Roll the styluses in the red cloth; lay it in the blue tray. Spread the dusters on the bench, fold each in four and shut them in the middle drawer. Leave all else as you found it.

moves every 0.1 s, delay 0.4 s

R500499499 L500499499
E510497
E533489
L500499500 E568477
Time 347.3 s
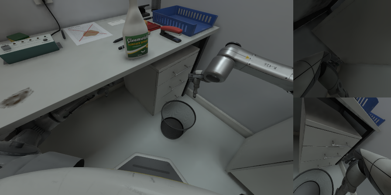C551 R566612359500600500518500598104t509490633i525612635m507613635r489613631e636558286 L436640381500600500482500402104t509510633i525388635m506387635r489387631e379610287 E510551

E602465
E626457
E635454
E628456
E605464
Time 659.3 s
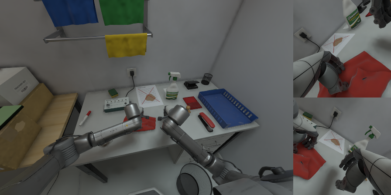C543 R533648357500600507501493600039t514523634i524579635m506579635r489580631e587640273 L487665367499600495484495401035t514475634i525422635m507425635r489425632e413616291 E489543

L498502495t499509499i500490500m500493500r500493500
Lt499507500i500490500m500491500
Lt499506500i500491500m500493500
Lm500495500
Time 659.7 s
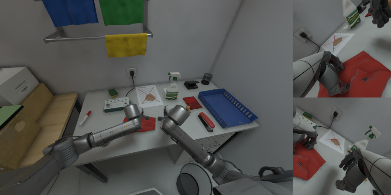C543 R533648358500600507501493600039t514523634i524579635m506579635r489580631e587640273 L487665366499600495484495401045t514480634i525417635m507420635r489420632e412616290 E489543

Li501495500
Lt500498500i501498500m500498500r500501500
Lt501492499i500503500m500502500r500503500
Lt501488499i500507500m500503500
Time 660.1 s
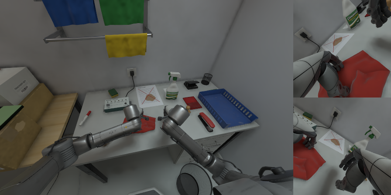C543 R533648358500600507501493600039t514523634i524579635m506579635r489580631e587640273 L487665366499600495484495401059t512487634i524410635m507412635r489413632e412617290 E489543

Lt501488499i500508500m500504500
Lt500494500r500502500
Lt499498500m500503500r500504500
Lt499501500m500503500r500505500
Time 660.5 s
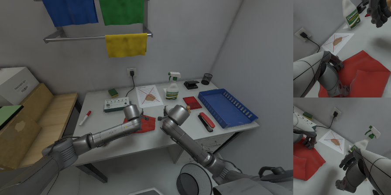C543 R533648358500600507501493600039t514523634i524579635m506579635r489580631e587640273 L487665366499600496484495401055t513482633i525411635m507412635r489415632e412617290 E489543

L500501498t499502500
L502501495499499500500t499504501i500500501m500499501r500499500
L503502493499498500500t498508501i500497501m500496501r500493500
L504502492499497500500t498509501i500496501m500495501r500491500
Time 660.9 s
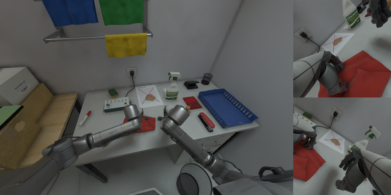C543 R533648357500600507501493600039t514523634i524579635m506579635r489580631e587640273 L487665366499600496484495401042t515474633i525416635m507416635r489419632e412617290 E489543

L505502492499497500500t499507500i500496500m500496500
L505502492499497500500t499505500m500497500
L505502492499497500500t499504500
L504502491499497501500
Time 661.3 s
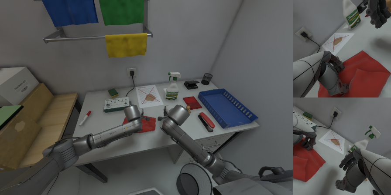C543 R533648357500600507501493600039t514523634i524579635m506579635r489580631e587640273 L488665364499600495486495401049t514480634i525415635m507415635r489416632e412617289 E489543

L505502491499497501500
L505502492499497500500t500502499i501501500
L505502492499496500500
L504502492499497500500
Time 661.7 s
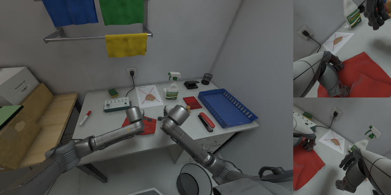C543 R533648357500600507501493600039t514523634i524579635m506579635r489580631e587640273 L490665362500600495491495401058t513486634i524411635m507411635r489412632e414619288 E489543

L503502492499497500500
L502502494
Lt500500501i500501501m500501500
Li500502501
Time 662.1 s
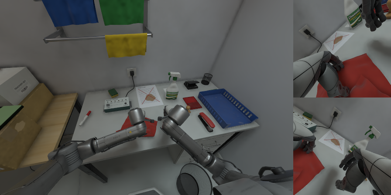C543 R533648357500600507501493600039t514523634i524579635m506579635r489580631e587640273 L492665359500600495496495400060t512487633i525411635m507411635r489412632e416621287 E489543

Lt500499501
Li500502500
L500501498t500498500m500501500r500502500
L500496499t500494499i500503499m500502499r500506500
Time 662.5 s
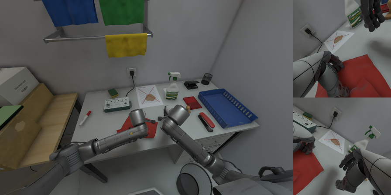C543 R533648358500600507501493600039t514523634i524579635m506579635r489580631e587640273 L492665358500600495498495400059t512487634i525411636m507411635r489412632e417622286 E489543

L500490499m500502500
R499499499 L500485500t500497500m500502500r500505500
L499484500501500500500t499504500i500498500m500499500r500495500
L499485500m500498500
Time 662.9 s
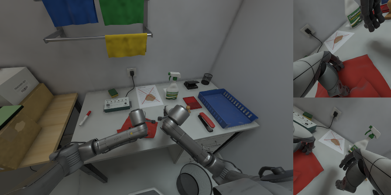C543 R533648358500600507501493600039t514523634i524579635m506579635r489580631e587640273 L492665358500600495498495400057t513485634i525412636m507412635r489413632e417622286 E489543

R498499500t500501500i500498500m500498500r500498500 L497486501t500498500i500502500m500502500r500504500
R496500502499499500500t500502500i500499500m500499500r500497500 L489490504t501495500i500507500m500507500r500505500
R493501505499498500500t500499500i500501500r499500500 L482493507501501500500i500510500m500510500r500505500
R492502506499498500500t500500501i501500500r500499500 L477495508t501496500i500504500m500505500r500505500e482492501
